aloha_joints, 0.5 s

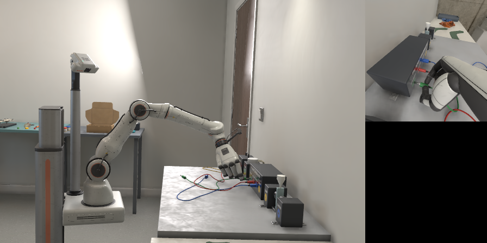R joints 5 27 82 -64 72 110, 754 -196 33, 45 -6 -89, -27 -96 -7, 0, tips 24 51 155, 26 80 157, 9 64 89, -15 61 79, -31 59 72. Torso joints 299. Base. Camera 13 -1872 507, 24 96 -11, 97 -24 3
[0.079, 0.474, 1.436, -1.117, 1.254, 1.924, 0.00, 0.024, 0.051, 0.155, 0.026, 0.080, 0.157, 0.009, 0.064, 0.089, -0.015, 0.061, 0.079, -0.031, 0.059, 0.072, 0.299, 0.000, 0.000, 0.000]

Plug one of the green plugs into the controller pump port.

[0.079, 0.481, 1.424, -1.117, 1.255, 1.921, 0.00, 0.025, 0.057, 0.152, 0.027, 0.074, 0.154, 0.009, 0.064, 0.089, -0.015, 0.062, 0.079, -0.030, 0.059, 0.072, 0.299, 0.000, 0.000, 0.000]
